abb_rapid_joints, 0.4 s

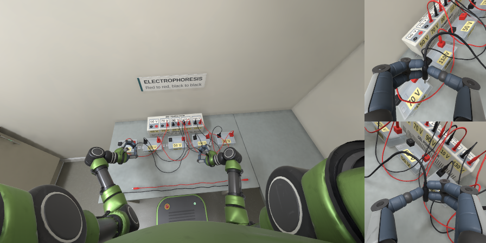R joints 16 -20 104 46 -93 -3, 419 -150 947, 68 42 -60, 69 -62 36, 6, tips 0 -11 128, 12 11 131, -12 12 130. L joints 33 -6 96 44 -109 -19, 476 258 983, 71 -49 -51, -71 -56 -44, 6, tips 0 12 128, 12 -11 130, -12 -11 130. Torso joints 802. Base. Camera 102 -6 1795, 55 -5 -84, -9 -100 0
T_ROB_R: MoveAbsJ [16.0,-20.1,104.1,45.8,-92.9,-2.6], vmax, fine, tool0;
T_ROB_R: g_MoveTo 6.0;
T_ROB_R: Set_thumb [0.0,-11.5,127.7];
T_ROB_R: Set_index [11.5,11.3,130.6];
T_ROB_R: Set_middle [-11.5,11.9,129.9];
T_ROB_L: MoveAbsJ [32.9,-5.8,95.9,44.5,-108.9,-18.9], vmax, fine, tool0;
T_ROB_L: g_MoveTo 6.1;
T_ROB_L: Set_thumb [0.0,12.2,127.6];
T_ROB_L: Set_index [11.5,-10.8,129.9];
T_ROB_L: Set_middle [-11.5,-11.1,129.8];
Set_torso [801.7];
Set_base [0.0,0.0,0.0];

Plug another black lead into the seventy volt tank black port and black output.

T_ROB_R: MoveAbsJ [7.0,-20.6,97.5,65.6,-71.7,-6.0], vmax, fine, tool0;
T_ROB_R: g_MoveTo 0.0;
T_ROB_R: Set_thumb [0.0,-8.7,126.2];
T_ROB_R: Set_index [11.5,8.9,129.7];
T_ROB_R: Set_middle [-11.5,9.5,128.7];
T_ROB_L: MoveAbsJ [23.5,-3.1,87.2,64.8,-93.4,-13.6], vmax, fine, tool0;
T_ROB_L: g_MoveTo 0.0;
T_ROB_L: Set_thumb [0.0,8.8,125.7];
T_ROB_L: Set_index [11.5,-8.1,128.7];
T_ROB_L: Set_middle [-11.5,-9.1,129.8];
Set_base [-0.1,0.0,0.0];
